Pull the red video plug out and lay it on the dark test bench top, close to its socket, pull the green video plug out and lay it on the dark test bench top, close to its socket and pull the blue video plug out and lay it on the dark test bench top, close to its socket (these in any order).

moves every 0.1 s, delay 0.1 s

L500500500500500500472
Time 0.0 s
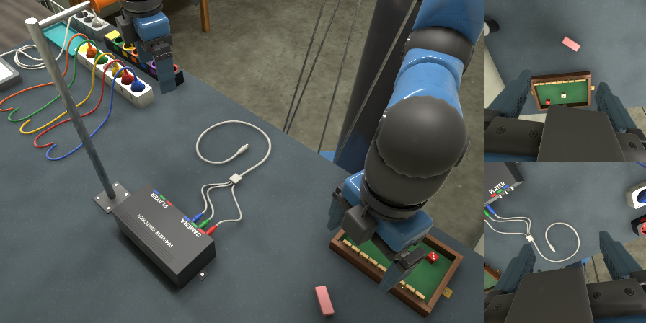C551 R459618398500600500448500585094e504585460 L541626312500600500448500585094e575592380

L495501504501499501500
L487503509503498503500
L476506516505496506500
L466509523507494509500
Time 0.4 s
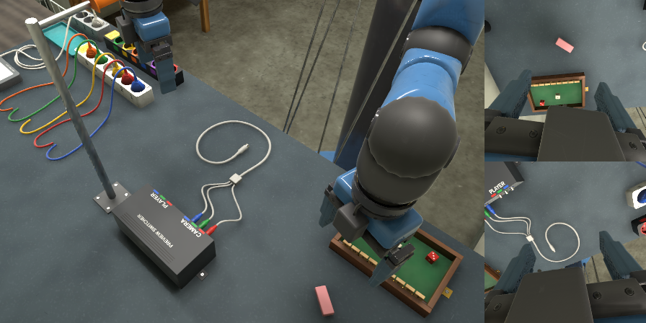C551 R459618398500600500448500585094e504585460 L535627316495600504445494583079e574592380

L461513527508494510500
L459516527509493510500
L459519527510493511500
L461521526509493511500
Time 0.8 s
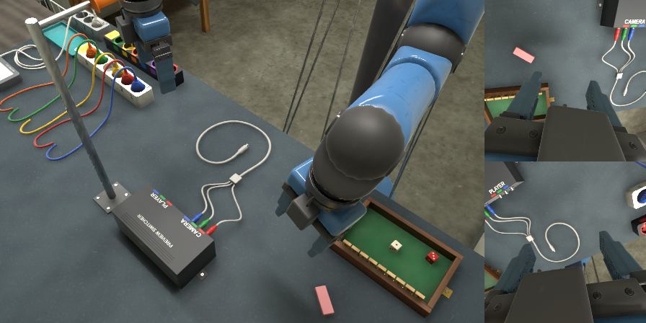C551 R459618398500600500448500585094e504585460 L517634327479597516439474575066e573592383

L463523525509493511500
L464526525509493511500
L467528522509493511500
L471528519508493510500
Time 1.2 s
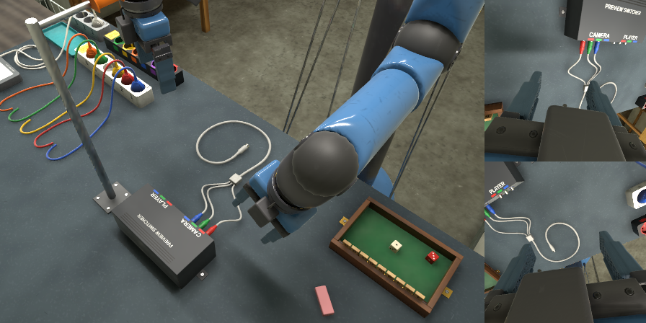C551 R459618398500600500448500585094e504585460 L501646338462589526437455564066e573593385

L477524514506494508500
L485518509505496506500
L493510505503498504500
L498503502
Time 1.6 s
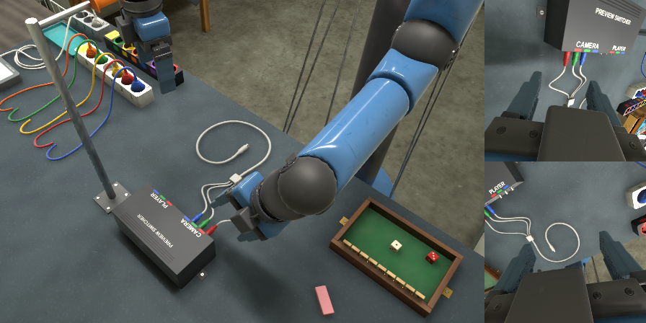C551 R459618398500600500448500585094e504585460 L494654342453583530438445556066e572593385

hold
hold
L495507500502500501460
L490515500504501501460
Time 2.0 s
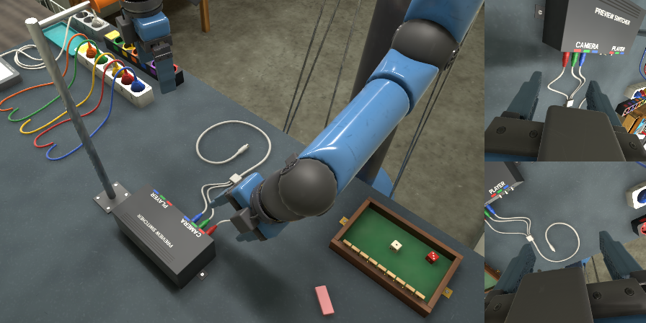C551 R459618398500600500448500585094e504585460 L493655342452582530438444555066e571593385

L488517500504501501460
L488516501504501501462
L489515503503501501500
L491514504
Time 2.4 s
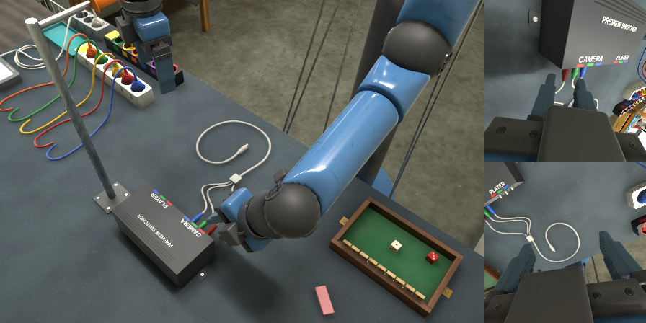C551 R459618398500600500448500585094e504585460 L488663343451580536440440553026e566590379

L494510504
L496505503
L498502501
hold
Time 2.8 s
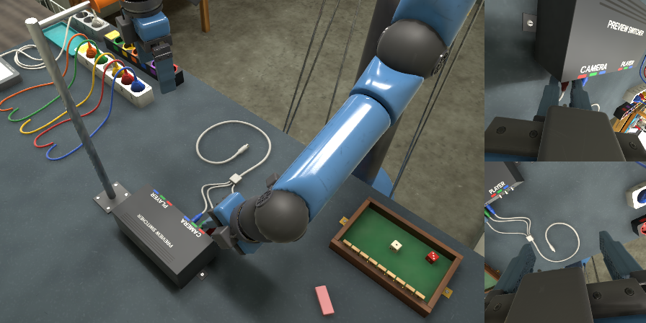C551 R459618398500600500448500585094e504585460 L486666344451579536440439553020e564589377

hold
L500500500500500500480
hold
hold
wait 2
